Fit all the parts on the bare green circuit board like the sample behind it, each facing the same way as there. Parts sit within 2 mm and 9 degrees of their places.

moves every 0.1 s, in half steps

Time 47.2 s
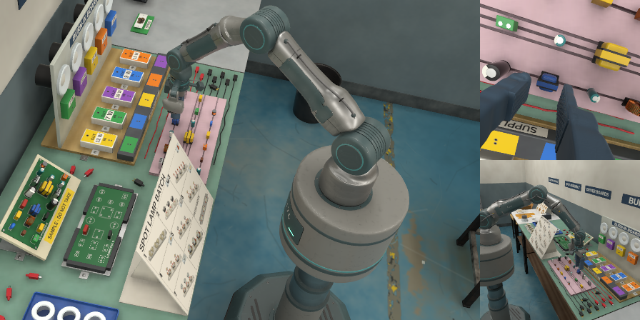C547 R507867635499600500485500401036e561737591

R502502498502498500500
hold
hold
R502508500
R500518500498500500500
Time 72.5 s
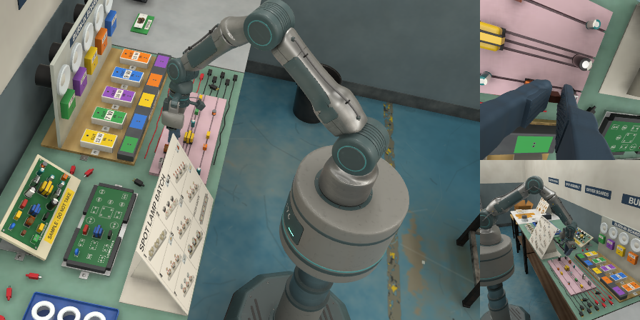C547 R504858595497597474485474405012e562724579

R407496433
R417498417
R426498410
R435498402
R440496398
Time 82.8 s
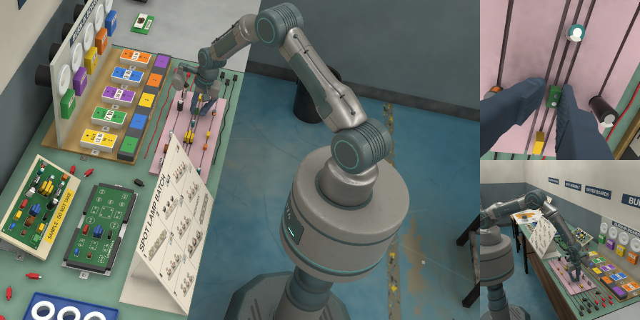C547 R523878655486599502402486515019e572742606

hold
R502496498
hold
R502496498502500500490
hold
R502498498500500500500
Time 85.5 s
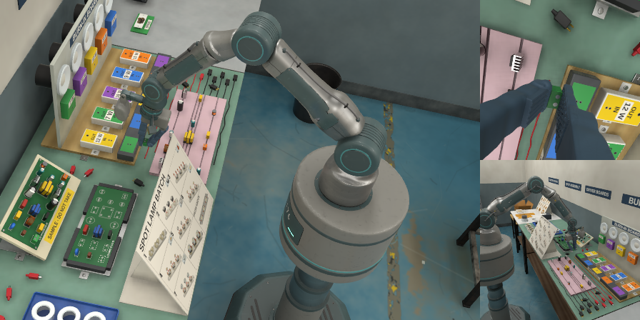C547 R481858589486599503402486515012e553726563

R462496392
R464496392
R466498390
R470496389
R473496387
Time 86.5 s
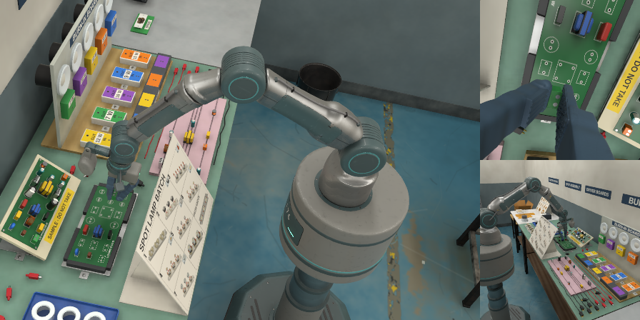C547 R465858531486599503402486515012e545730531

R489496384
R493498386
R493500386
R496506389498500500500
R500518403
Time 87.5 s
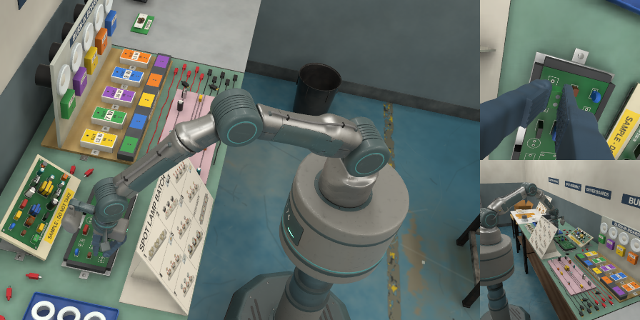C547 R462866490486599502402486515012e543742508

hold
hold
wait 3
R503498504
hold
hold
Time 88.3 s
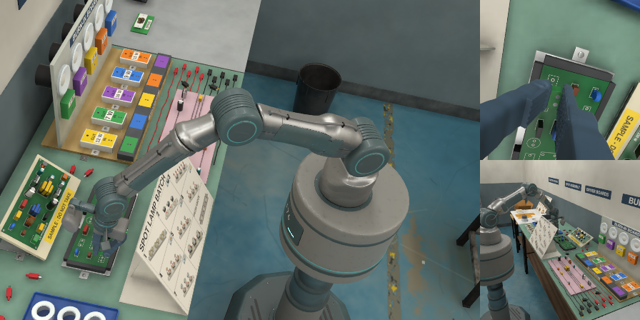C547 R462866491486599502402486515012e543742509

hold
R502512500
R502526500500502500500
R502532502
R500524500
R502518502
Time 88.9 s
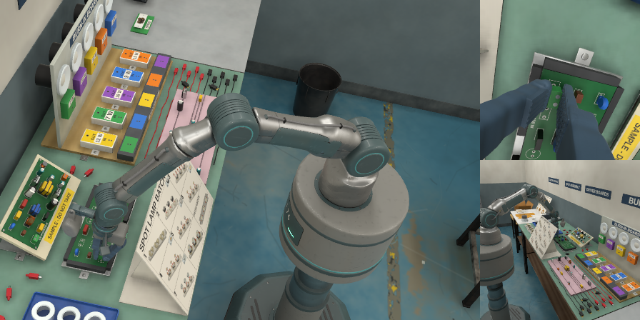C547 R462872491486599502402486516012e541746508

R502514502
R502508502
R502506500
R502504500
hold
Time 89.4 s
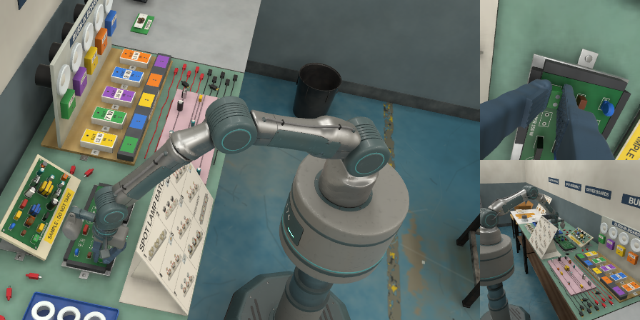C547 R462875491486599502402486516012e541748508

hold
R502500502500500500504
hold
hold
hold
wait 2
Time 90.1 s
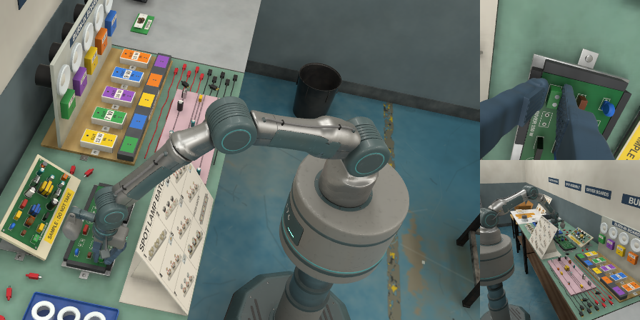C547 R462875491486599502402486516016e541748508

R500472502
R501444504
R497422521
R499424545
R494444576
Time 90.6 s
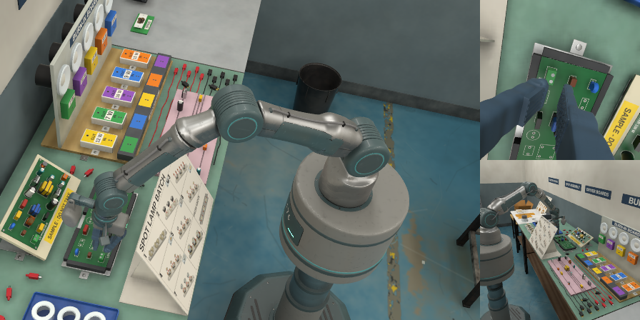C547 R461863495486599502402486516016e543739511

R495468600500500500508
R495486612
R500494615
R504496615
R509498612
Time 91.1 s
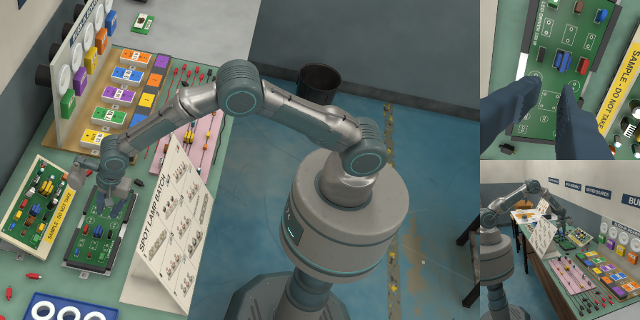C547 R461859523486599502402486516024e543734527

R515498611
R521498610
R523496610
R529496609
R535498606
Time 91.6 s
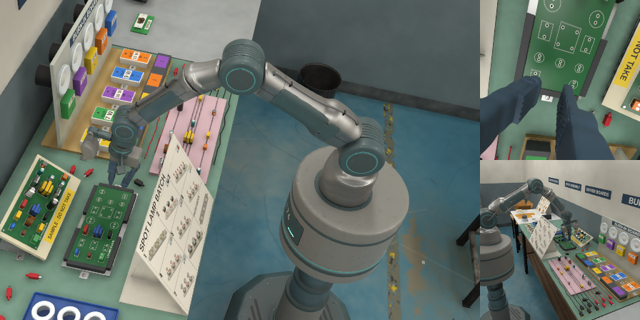C547 R465859552486599502402486516024e545730543

R542498605
R548496602
R552496599502498500500
R557498594
R562498592
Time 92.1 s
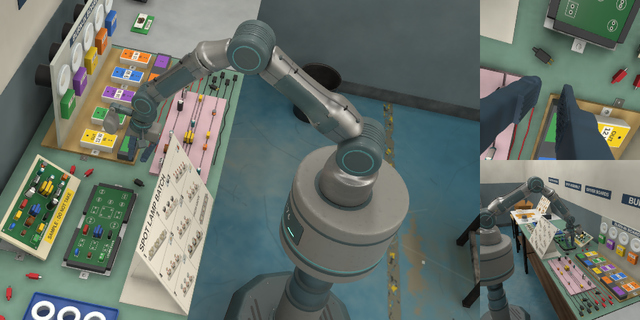C547 R478859579486599502402486515024e551726558

R568496591
R573496586
R576496582
R580496579
R586498575
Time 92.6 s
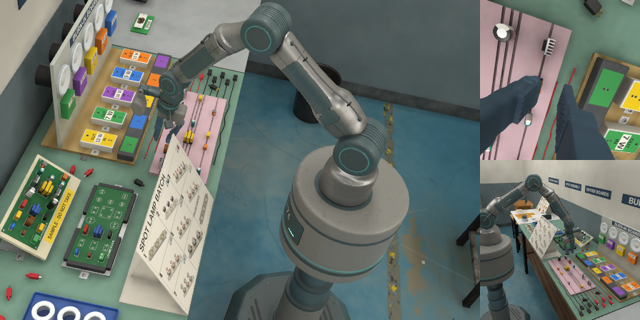C547 R494859599485599502402485515024e560721572

R587498572
R591498568
R594498563
R595500559
R595506555
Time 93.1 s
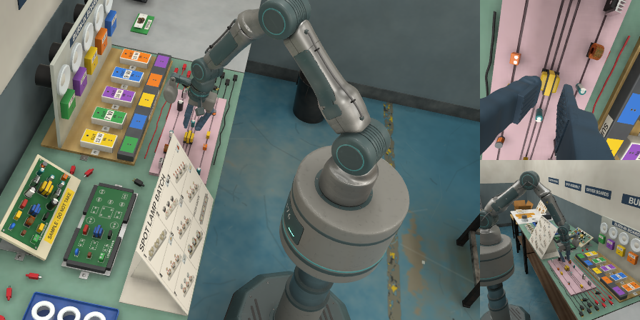C547 R520859619485599502402485515024e572717583

R586518546
R568528535
R541532518
R517528508
R504516499
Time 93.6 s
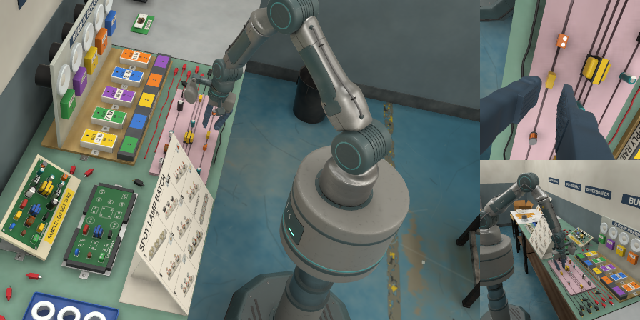C547 R534866627486599502402485515024e576719592

hold
hold
hold
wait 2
R502496498
R501496496
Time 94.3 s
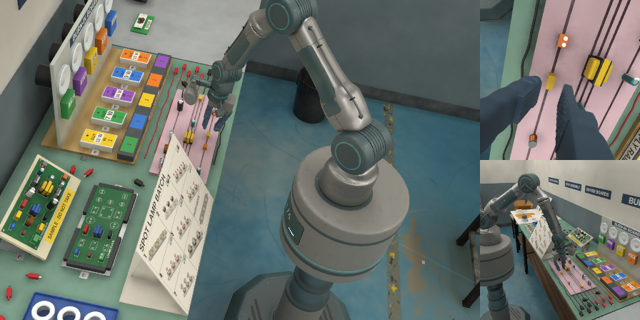C547 R534867627486599502402486515024e576720592

hold
hold
hold
R504520499500500500493
R504540499
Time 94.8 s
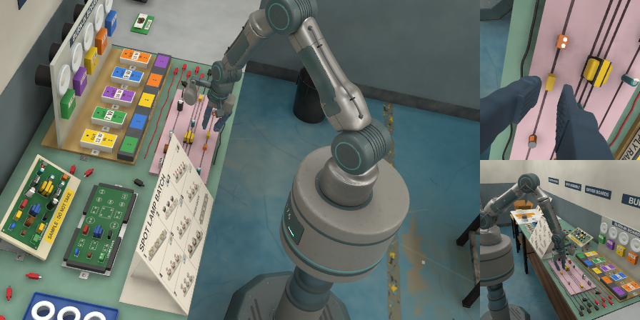C547 R534868627486599503402486515024e575721592

R504548499
R502538498
R504526497
R506514497
R506504499
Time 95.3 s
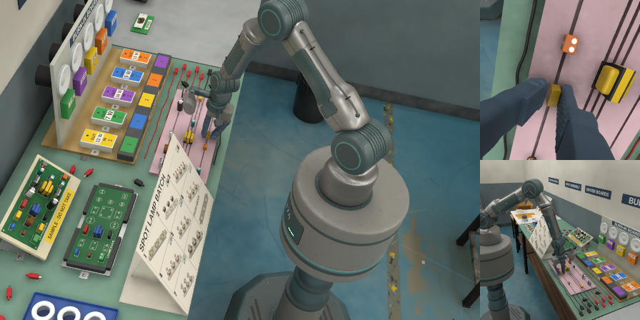C547 R534878627486599502402486515017e572728596

hold
hold
R502498498
R502498498500500500491
hold
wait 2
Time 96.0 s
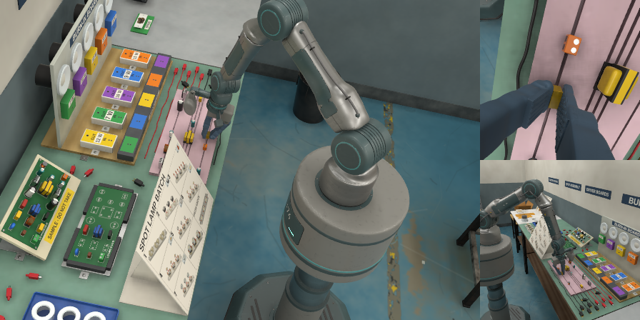C547 R534878627486599502402486515010e572728596

hold
hold
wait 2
R502470500
R500442498
R486416490
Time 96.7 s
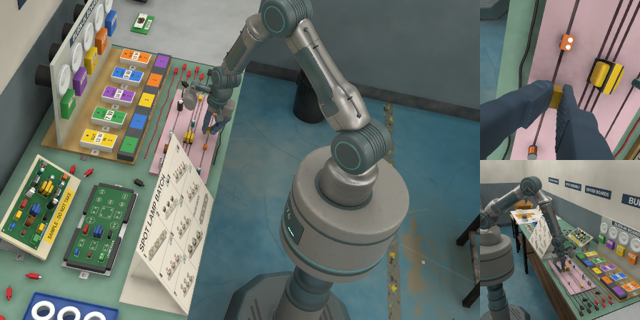C547 R534871626486599502402486515010e574724594

R469414480
R438432467
R414458452
R402482442
R402492438
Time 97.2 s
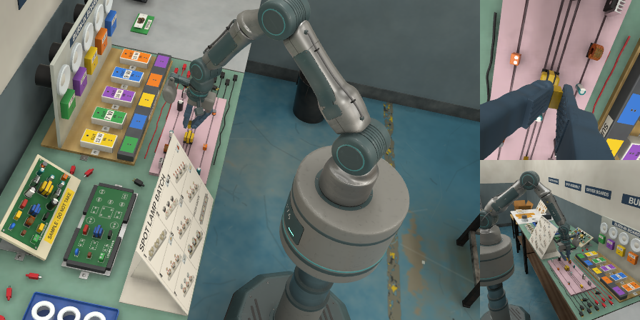C547 R514858616487599503402486515010e570717582

R405496433
R409496431
R410496426
R414498422
R417496419
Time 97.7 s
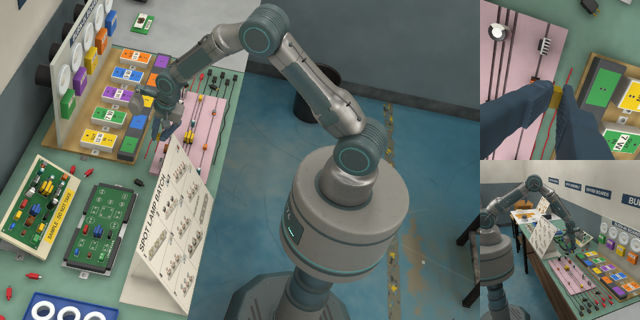C547 R490858597487599503402487515010e558722570

R421496417
R424496412
R428498410
R433498405
R437496402
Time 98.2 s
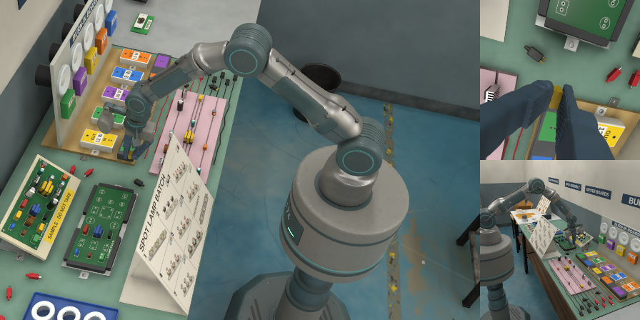C547 R472858576487599503402487515010e549729556

R441496400
R444496397
R450498394
R454496394
R460496391
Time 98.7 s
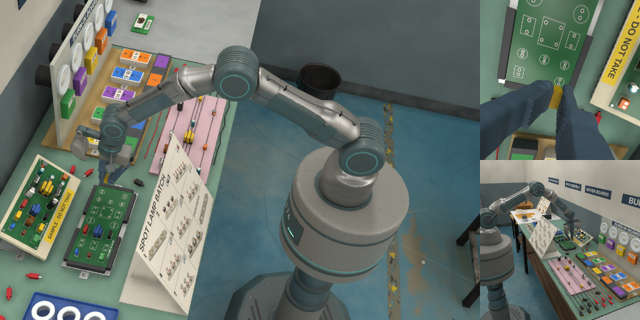C547 R456858547487599503402486515010e542736541

R464496390
R469498387
R471498387
R477500384
R481504388
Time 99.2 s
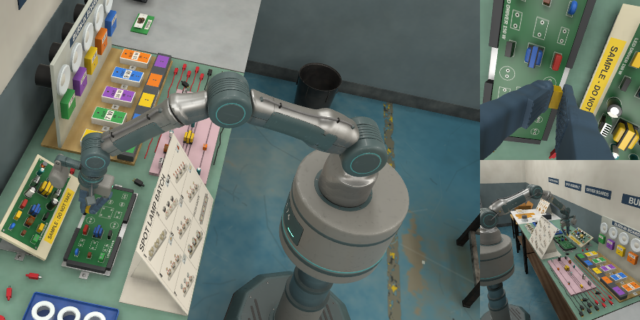C547 R448859517487599503402486515010e539744525

R487516401
R490528421
R495532452
R499528482
R502516498
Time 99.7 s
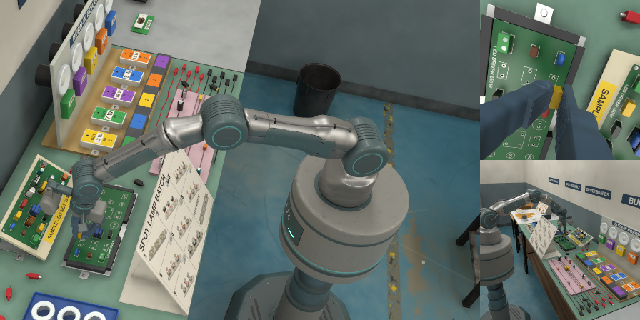C547 R446865503486599503402486515010e537754516

R502504502
hold
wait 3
R504496501
hold
hold
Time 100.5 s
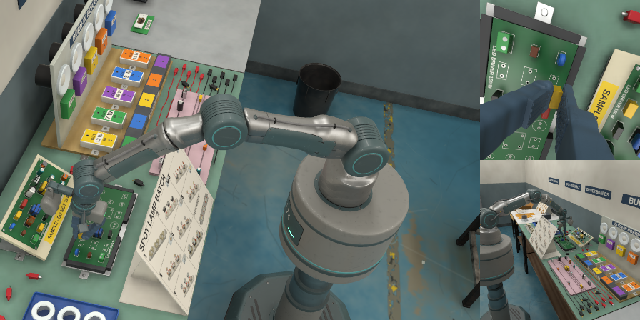C547 R446866503486599502402486515010e537754516

hold
R500514502
R500528502
R500534502
R500524500
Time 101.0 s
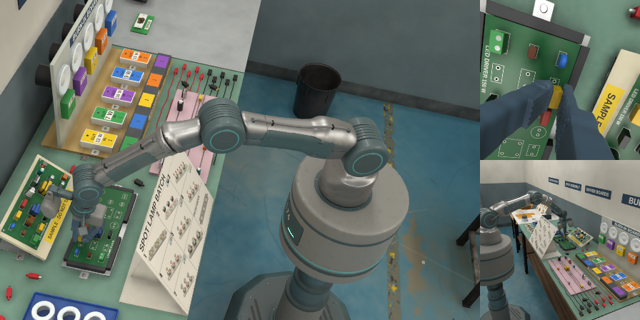C547 R446871504486599502402486515010e536758516

R502518500
R502512500
R504508499
R504508499
hold
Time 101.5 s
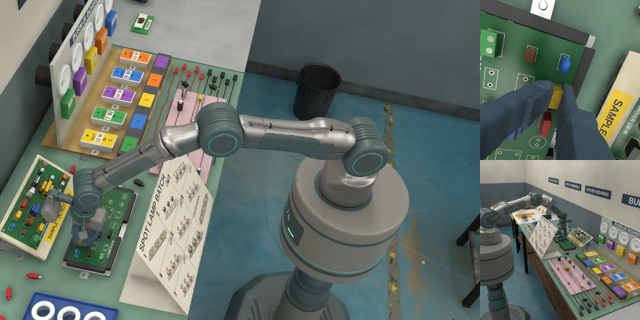C547 R446875504486599502402486515010e535761516

hold
hold
hold
R502498502500502500504
hold
hold
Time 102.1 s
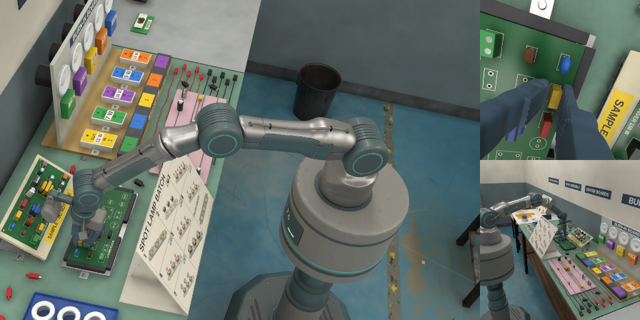C547 R446875504486599503402486516014e535761516

hold
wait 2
R502474500
R503448504
R509426517
R516426540
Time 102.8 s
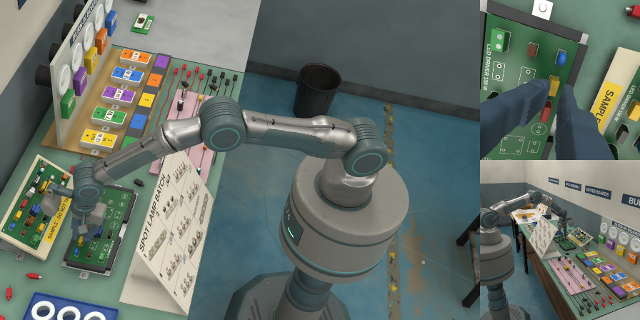C547 R446867505486599503402486516014e537754517

R526444567500500498500
R536468590499500496508
R544488601
R546494602499500496500
R548498600
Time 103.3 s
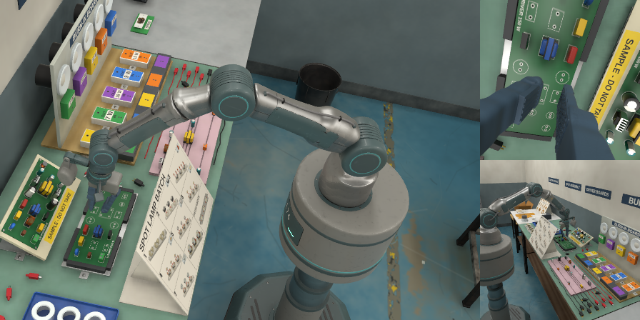C547 R455860527488599502402488515022e541739529

R548498600499500496500
R547496598499500496500
R549496598501500494500
R551496597
R553498597501500496500
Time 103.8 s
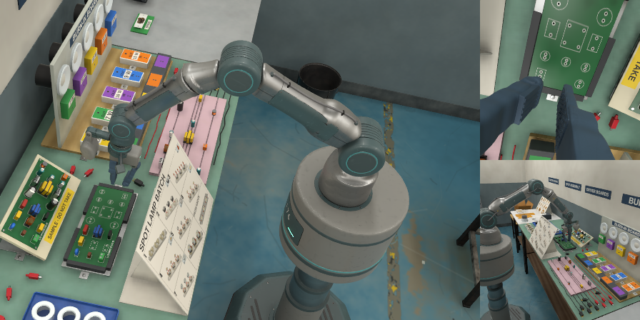C547 R466859550491600501402491515022e545732544

R555498595499500496500
R556498593499500496500
R556498593501500496500
R556496593501500496500
R558496592501500494500
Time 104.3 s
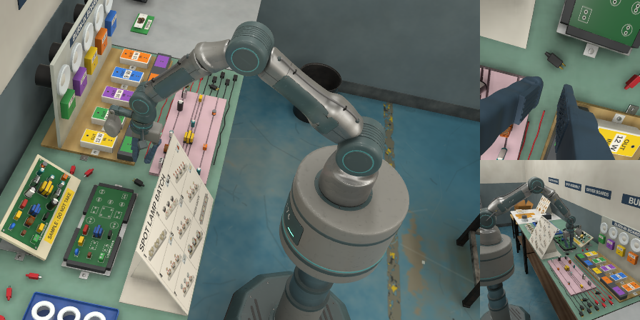C547 R480860575494600501401494515022e550727558

R560498592
R562502590499500496500
R561506586499500496500
R553518573501500496500
R541528557501500496500
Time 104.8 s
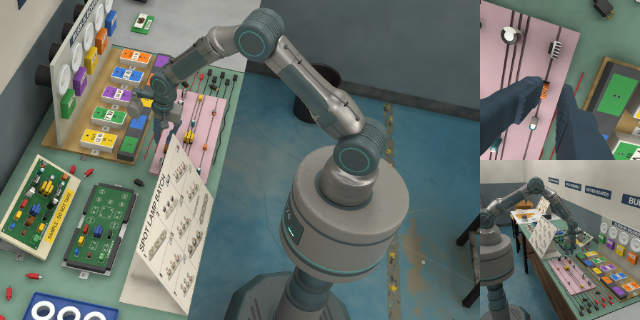C547 R495861599498600500401498515022e556727572

R523532531
R510526511
R504514497
hold
hold
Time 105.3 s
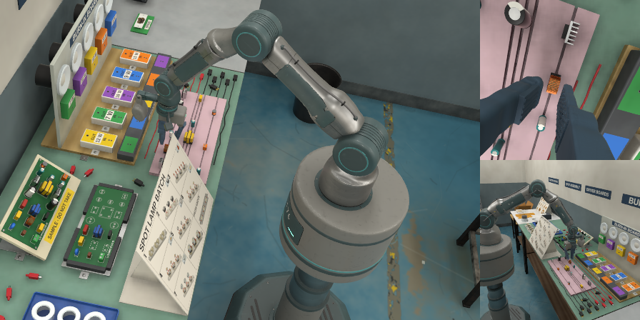C547 R499868605499600500401499515022e555731575

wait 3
R502496498
hold
hold
R502504498
R500514498
R502524498
R502528498
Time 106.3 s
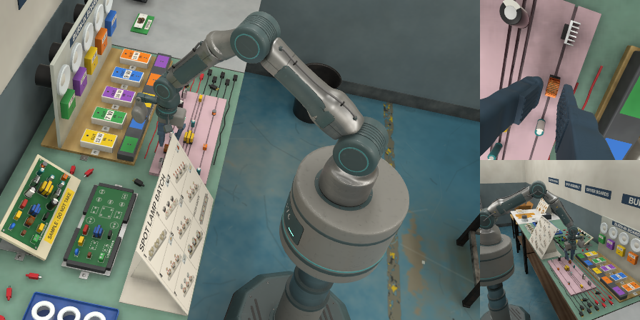C547 R499871604499600500401499515022e554733575

R502528498
R502524498
R504518499
R506512499
R506506499
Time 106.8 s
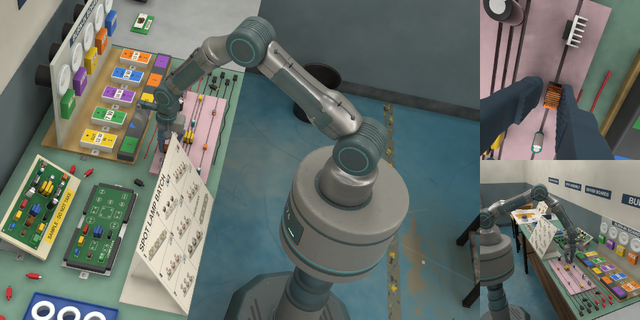C547 R499877604499600500401499515022e552737577

hold
hold
hold
R502496498500500500489
hold
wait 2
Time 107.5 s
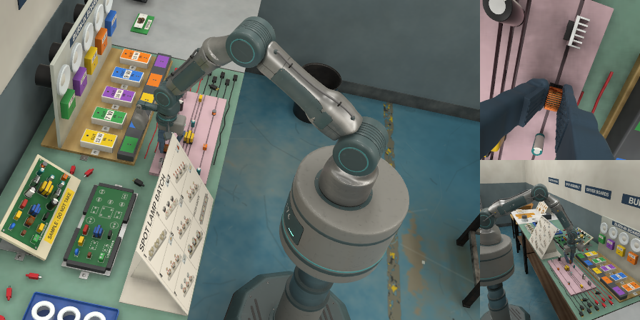C547 R499877604499600500401499515015e552737577

hold
hold
R502498500500500500495
hold
hold
R504472497
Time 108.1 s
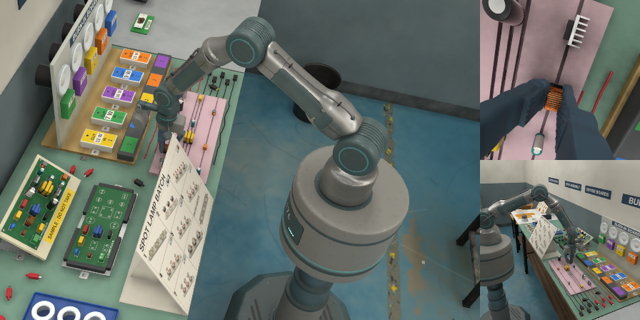C547 R499878604500600500401499515015e552737577

R501446496
R496420488
R488416473
R472430448
R458454423
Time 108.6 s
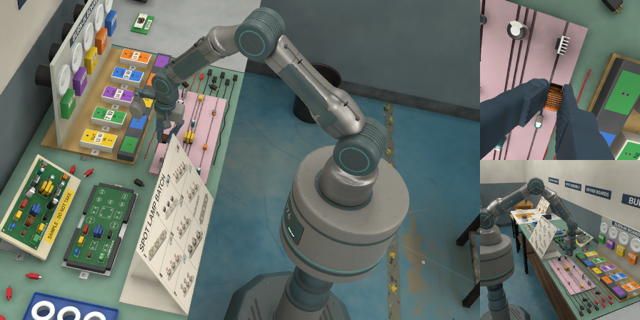C547 R496861599499600500401499515015e556726570

R450478406
R449488402
R453496402
R453496402
R455498402
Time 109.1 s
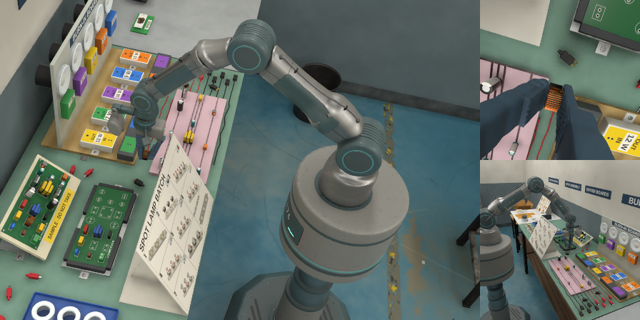C547 R483858574500600501401500515015e550727556

R457496399
R459498399
R459496399
R459496399
R461498399
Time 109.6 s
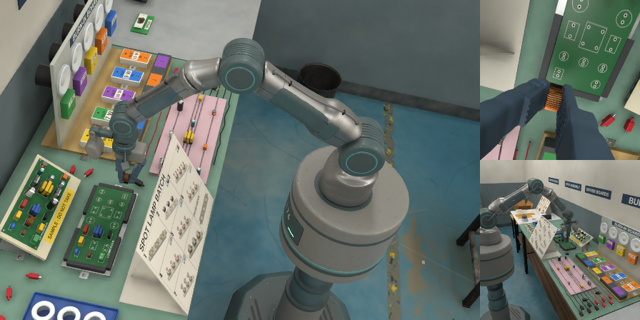C547 R472858551500600501401500515015e544732541

R463498398
R464498396
R464496396
R466498396
R468500396
